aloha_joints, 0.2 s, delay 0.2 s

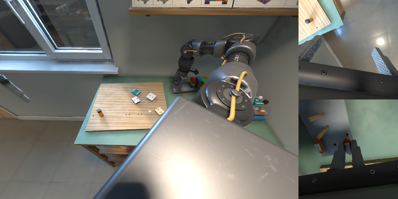R joints 99 93 -119 89 -70 0 41, 297 -682 78, 0 0 -100, -71 70 0, 14. L joints 147 -5 -144 93 -27 55 -169, 518 57 411, 0 0 -100, 0 100 0, 110. Torso joints 831. Base. Head -52 50. Camera 98 -61 662, 39 -50 -77, -79 -62 0
[2.573, -0.086, -2.506, 1.620, -0.469, 0.953, -2.943, 1.00, 1.732, 1.617, -2.079, 1.558, -1.226, -0.003, 0.719, 0.13, 0.831, 0.000, 0.000, 0.000, -0.908, 0.878]

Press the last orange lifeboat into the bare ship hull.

[2.573, -0.086, -2.505, 1.620, -0.469, 0.953, -2.942, 1.00, 1.686, 1.601, -2.117, 1.543, -1.141, 0.009, 0.713, 0.07, 0.831, 0.000, 0.000, 0.000, -0.907, 0.878]
